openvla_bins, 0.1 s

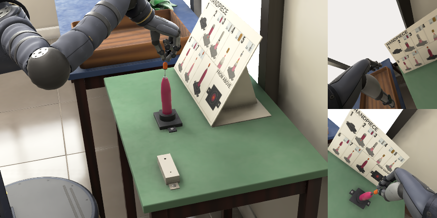R 7 -151 1450, 6 86 50, 95 -20 23, 0, tips 15 41 124, 24 50 125, 6 50 125, -10 41 64, -21 39 58. L -95 -424 1692, 6 86 51, -92 24 -31, 96, tips 15 12 123, 21 -106 124, 4 -106 125, -13 -107 122, -28 -104 102. Base. Camera 822, -6 -86 -51

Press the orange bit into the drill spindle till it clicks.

127 129 128 128 128 128 0 128 128 128 128 128 128 128 128 128 128 128 127 128 128 127 128 128 128 128 128 128 255 128 128 128 128 128 128 128 128 128 128 128 128 128 128 128 128 128 128
